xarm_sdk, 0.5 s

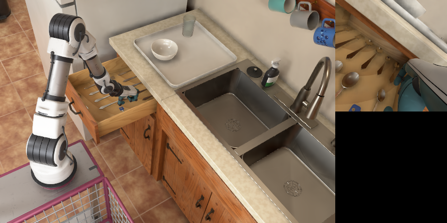R 502 -568 800, -2 -6 -100, 1 -100 6, 30, tips 16 16 107, 16 78 107, 6 43 74, -10 40 66. Camera -524 -4 2121, 50 -40 -76, -55 -83 7
arm.set_servo_cartesian([502.2, -567.8, 800.0, 176.4, 1.3, 0.4])
arm.set_gripper_position(266)
arm.move_thumb(15.9, 15.8, 107.2)
arm.move_index(15.9, 78.4, 107.3)
arm.move_middle(6.3, 43.4, 74.4)
arm.move_ring(-9.6, 40.1, 66.0)

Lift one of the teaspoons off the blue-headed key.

arm.set_servo_cartesian([494.0, -610.2, 737.1, 182.3, 6.2, 0.8])
arm.set_gripper_position(267)
arm.move_thumb(15.8, 15.7, 107.2)
arm.move_index(15.7, 78.4, 107.2)
arm.move_middle(6.5, 43.4, 74.3)
arm.move_ring(-9.6, 40.1, 66.1)
